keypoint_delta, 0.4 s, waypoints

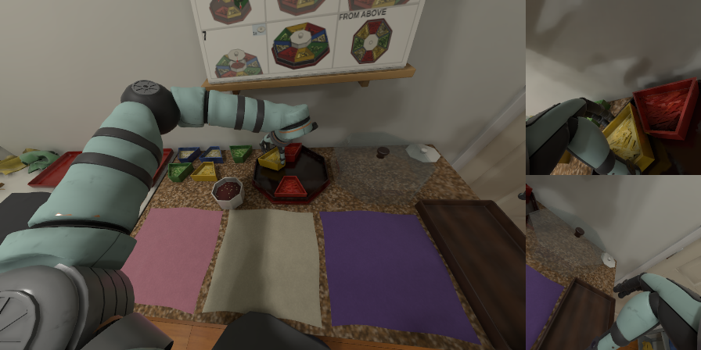R 398 289 123, 0 100 0, 42 0 91, 81, tips 13 -10 103, 18 89 104, 3 89 105. L -5 407 447, 0 100 -1, 64 -1 -77, 64, tips 12 1 105, 17 -76 105, 3 -76 105. Base. Head 26 36. Camera 1264, -8 74 66, 99 11 0

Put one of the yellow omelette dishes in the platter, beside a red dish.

R500500500500500500500500500 L499501502491500513510500490t502487501i500508500m500505499 B500500500
